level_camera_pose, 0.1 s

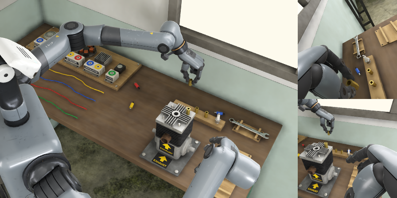R 194 941 683, -48 83 30, 53 0 84, 71, tips 16 -13 122, 29 105 124, 6 44 75, -13 40 66. L 190 1036 1119, 1 100 0, -97 1 24, 1, tips 16 -33 123, 24 -56 125, 6 -45 64, -14 -43 56. Base. Camera 1219, 1 72 70, 100 -2 0
R549735421452583530553500584071t500500500i500500500m500500500r500500500 L548759530501600500403501524001t500500500i500500500m500500500r500500500 B500500500

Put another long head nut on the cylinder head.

R549735421452583530554500584071 L547747526500600500401500517000t504489497i499510496
